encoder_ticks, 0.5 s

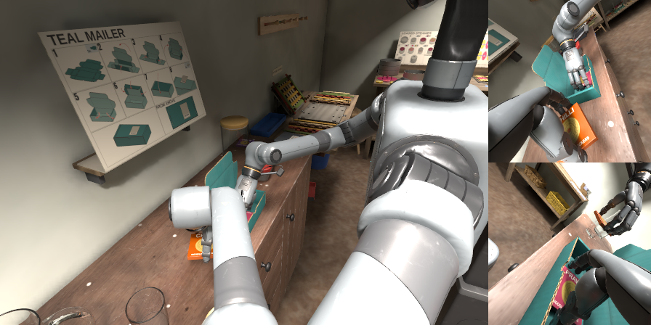R joints 24 47 -45 116 67 -58 -42, 478 -60 21, 17 3 -99, -2 100 2, 95, tips 17 -9 123, 29 102 125, 6 102 125, -18 102 121. L joints 22 79 -36 135 72 -49 -6, 461 166 124, 6 4 -100, -46 89 0, 75, tips 17 0 124, 28 -91 125, 6 -92 125, -16 -90 121. Torso joints 662. Base. Camera 155 559 626, 39 -78 -49, -90 -43 -4
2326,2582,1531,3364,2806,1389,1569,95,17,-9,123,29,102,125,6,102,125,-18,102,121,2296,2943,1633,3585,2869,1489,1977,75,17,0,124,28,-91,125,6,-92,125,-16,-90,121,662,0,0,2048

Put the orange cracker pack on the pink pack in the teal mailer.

2330,2654,1605,3460,2874,1336,1607,96,17,-10,123,29,103,125,6,103,125,-18,103,121,2336,2898,1602,3580,2885,1458,1924,60,17,-16,124,27,-83,125,6,-88,124,-16,-89,121,662,0,0,2048
